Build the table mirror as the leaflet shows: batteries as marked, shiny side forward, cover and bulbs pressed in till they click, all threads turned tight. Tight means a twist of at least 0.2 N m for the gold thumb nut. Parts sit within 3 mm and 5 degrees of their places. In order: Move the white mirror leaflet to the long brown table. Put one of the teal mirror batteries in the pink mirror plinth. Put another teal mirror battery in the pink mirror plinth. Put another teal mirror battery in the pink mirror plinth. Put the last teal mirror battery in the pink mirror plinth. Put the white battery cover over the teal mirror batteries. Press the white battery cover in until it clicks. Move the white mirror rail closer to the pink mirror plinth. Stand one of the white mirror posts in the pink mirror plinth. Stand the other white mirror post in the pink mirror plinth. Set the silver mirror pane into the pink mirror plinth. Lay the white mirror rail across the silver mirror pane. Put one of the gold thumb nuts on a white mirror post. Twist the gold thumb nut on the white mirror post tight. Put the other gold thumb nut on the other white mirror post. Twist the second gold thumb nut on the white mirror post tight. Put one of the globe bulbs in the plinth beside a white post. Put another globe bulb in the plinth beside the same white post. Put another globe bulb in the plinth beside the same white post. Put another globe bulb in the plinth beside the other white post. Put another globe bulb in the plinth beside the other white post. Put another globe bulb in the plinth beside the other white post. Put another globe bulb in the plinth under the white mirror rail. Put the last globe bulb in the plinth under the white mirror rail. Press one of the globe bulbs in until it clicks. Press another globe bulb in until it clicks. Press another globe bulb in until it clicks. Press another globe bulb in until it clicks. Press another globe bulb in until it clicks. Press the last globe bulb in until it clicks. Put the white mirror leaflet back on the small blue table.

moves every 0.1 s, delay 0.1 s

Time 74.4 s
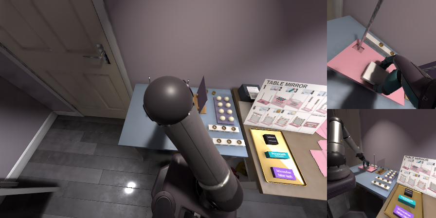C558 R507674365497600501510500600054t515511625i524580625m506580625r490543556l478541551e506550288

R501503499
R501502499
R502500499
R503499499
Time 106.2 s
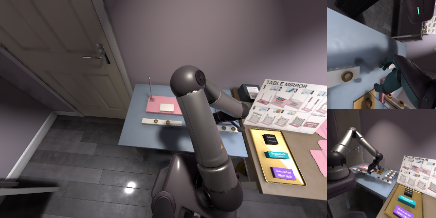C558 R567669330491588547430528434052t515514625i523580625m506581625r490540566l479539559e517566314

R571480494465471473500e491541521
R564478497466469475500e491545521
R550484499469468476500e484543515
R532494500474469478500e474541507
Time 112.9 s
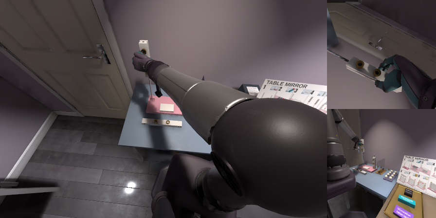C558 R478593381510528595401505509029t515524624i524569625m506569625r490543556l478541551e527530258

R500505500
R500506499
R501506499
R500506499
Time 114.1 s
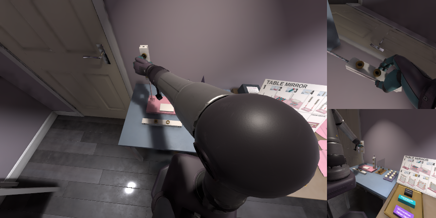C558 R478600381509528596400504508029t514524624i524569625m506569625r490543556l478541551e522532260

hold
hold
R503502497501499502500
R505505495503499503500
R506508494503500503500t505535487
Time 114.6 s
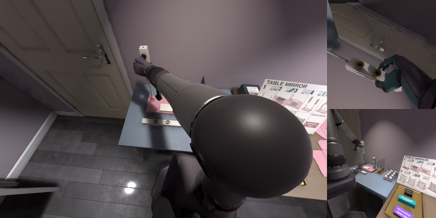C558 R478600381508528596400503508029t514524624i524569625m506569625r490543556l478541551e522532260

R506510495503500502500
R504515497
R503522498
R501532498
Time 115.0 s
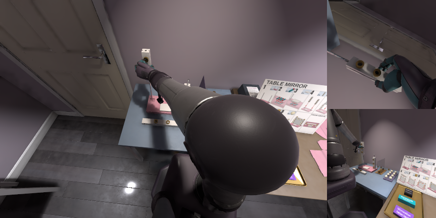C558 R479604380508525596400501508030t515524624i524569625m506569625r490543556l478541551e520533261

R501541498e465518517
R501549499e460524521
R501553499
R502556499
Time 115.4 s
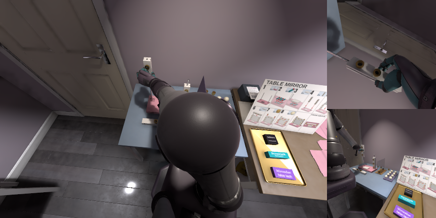C558 R479616380508525597400501508030t516524624i524569625m506569625r490543556l478541551e510538266

R501556499
R501555499
R501553499
R501545499
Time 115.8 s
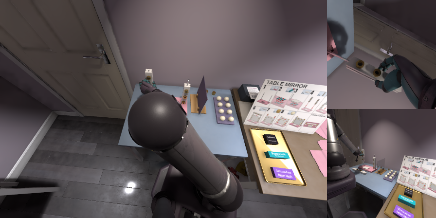C558 R480637380508525597400501508030t516524624i524569625m506569625r490543556l478541551e495552277

R501536499
R501528499
R501522498
R501514498
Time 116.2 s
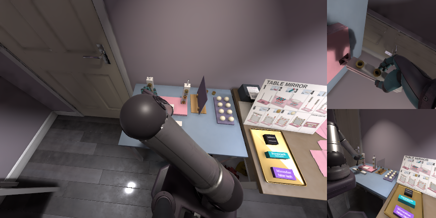C558 R480649380508525597400501508030t516524624i524569625m506569625r490543556l478541551e490560283

hold
hold
hold
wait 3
R502499500
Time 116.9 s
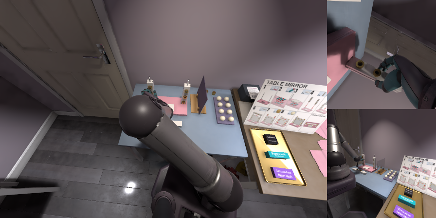C558 R480652380507525597400501508029t516524624i524569625m506569625r490543556l478541551e489562283

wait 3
R501500499
R500501500
R500503500501501501500
R500504500
R500505499
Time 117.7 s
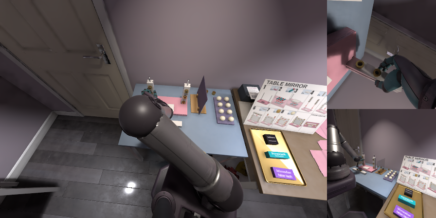C558 R480653380508524597400500508029t515524624i524569625m506569625r490543556l478541551e488563284

R501499499
hold
R500495499500500500500
hold
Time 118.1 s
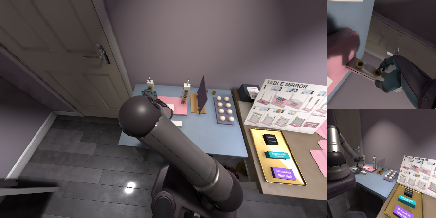C558 R480653380508524597400500508030t515524624i524569625m506569625r490543556l478541551e488563284

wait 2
R501499499
R502499498
R503499496i497480494
R504499495
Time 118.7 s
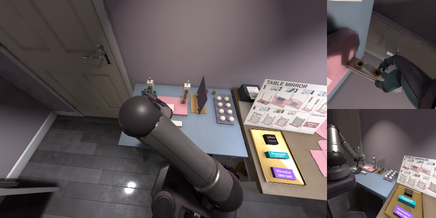C558 R480653380508525597400500508030t515524624i524569625m506569625r490543556l478541551e488562284

hold
R502499498500500500500
R500499499
R498499500
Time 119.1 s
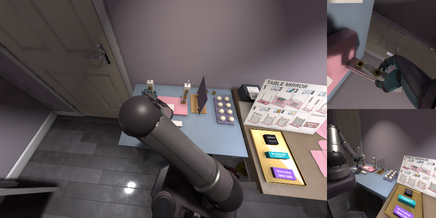C558 R480653379508525597400500508030t515524624i523569626m506569626r490543556l478541551e488562284

R498500501
R500500503
R502500502
R502500500
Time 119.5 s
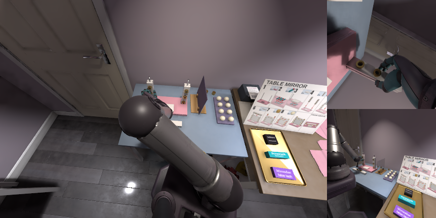C558 R480653380508525597400500508029t515524624i523569626m506569626r490543556l478541551e488563284

R501501499
R501502499
R501504499
R501506499
R501506499
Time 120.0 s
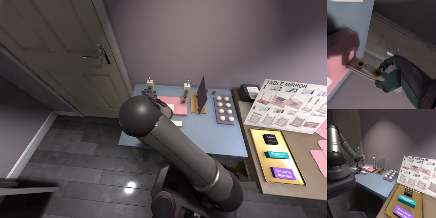C558 R480653380508524597400500508029t514524624i522569626m505569626r490543556l478541551e488563285

R501499499
hold
hold
hold
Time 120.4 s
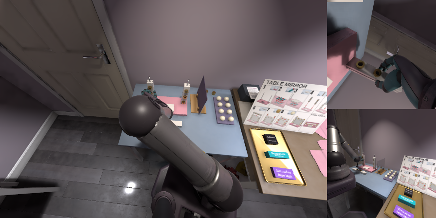C558 R480653380508524597400500508030t514524624i522569626m505569626r490543556l478541551e488563284

hold
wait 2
R503500497
R504500496500499500500
R504499496
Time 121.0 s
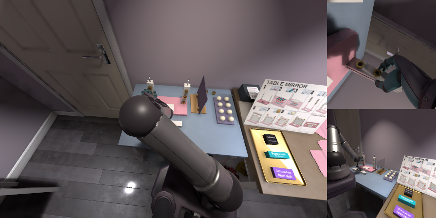C558 R480653379508525597400500508030t515524624i523569626m505569626r490543556l478541551e488563284

hold
R501499498
R498499499
R497499500
R498499502
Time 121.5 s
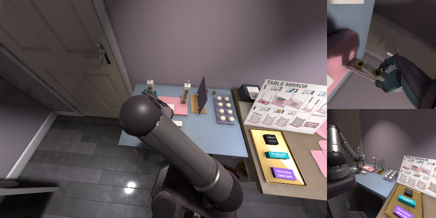C558 R480653379507525597400500507030t515524624i523569626m505569626r490543556l478541551e488563284

R501499503
hold
R502499500
R501500499
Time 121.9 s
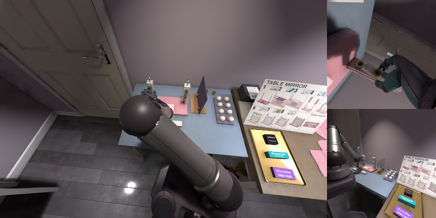C558 R480653380507525597400500507029t515524624i523569626m506569626r490543556l478541551e488563285

R501501499
R500503499
R500504499
R500504500
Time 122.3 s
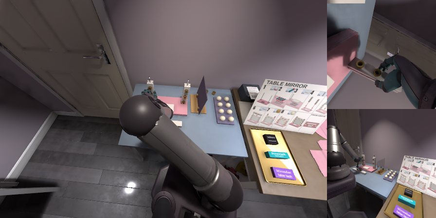C558 R480655380507525597400500507030t515524624i523569626m506569626r490543556l478541551e488564285

hold
hold
R501500499t503531489i499482494m500483493
Rt501515497i500492498m500492498
Rt500499500i500501500m500501500
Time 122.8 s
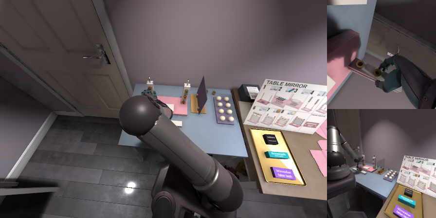C558 R479655380507524597400500507030t515524624i523569626m506569626r490543556l478541551e488564285

Rt500498500i499503500m500503500
Rt500496500i499505500m500505500
R501500499t501490500i500510500m500511500r500499502l500499502
Rt501491500i501508500m500508500r500498506l500498505
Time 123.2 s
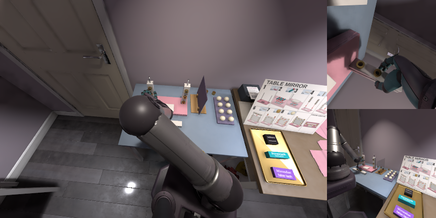C558 R480655380507525597400500507041t515519625i522575626m506575626r490543556l478541551e488564285

Rt500496500i501504500m500504500r500499505l500499504
Rr500499503
R500497493r500500502l500500502
R499495481t500501500r500500502
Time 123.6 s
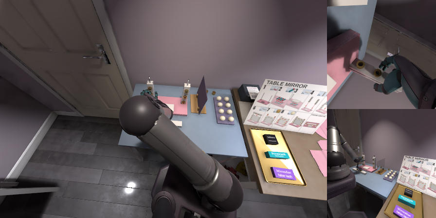C558 R480655380507525597400500507050t515514625i523579626m506579626r490541561l478540555e488564285

R501490471t500512500i500488500m501488500r500499505l501499504
R505487465499500501500t501509499i500496499m501495499r500499503
R517480465498499504500t500504499i500496499m500496499r500499503
R533472468496498507500t500504500i500496500m500496500
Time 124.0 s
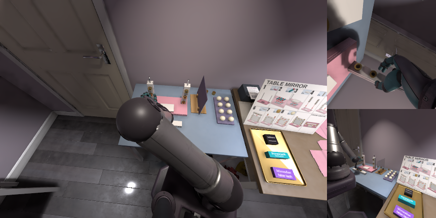C558 R481651370507526596400499507035t515523624i523573625m506573625r490540565l479539559e490558280

R549465473494497510500t500502500i500496500m500495500
R560462478492497512500i500496500e551460499
R565462485490496512500t500507499i500496499m500496499r500500499e555462499
R566464491489496511500t501517495i499491498m499492497r500500497l500500498e556467498
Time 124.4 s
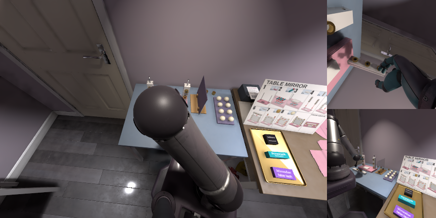C558 R498640362500533594401488504026t515526624i523568625m506567625r490540566l479539559e505545279

R566466497487496509500t500503500i500499500m500498500r500501500l501500500e554471497
R566468503486496507500t500495501m500502501r500500501l500500501e550477496
R567469508485495505500e543482497
R570469513483495504500e536489501
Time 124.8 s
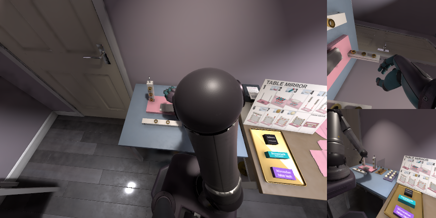C558 R518630362491547588402479501023t515528624i523566625m506566625r490540566l479539560e521537278

R572469518481496502500m500501500e528495508
R574470522478496499500e520502517
R574476525474497495500e513510530
R575483528469498491500e508520544
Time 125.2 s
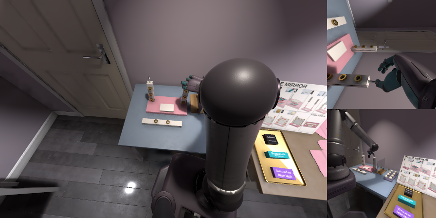C558 R541621369486566574402479501025t515526624i523567625m506567625r490540566l479539560e529537282

R569495529466500488500
R560508528466501486500
R544520523472502488500
R528527514482502491500
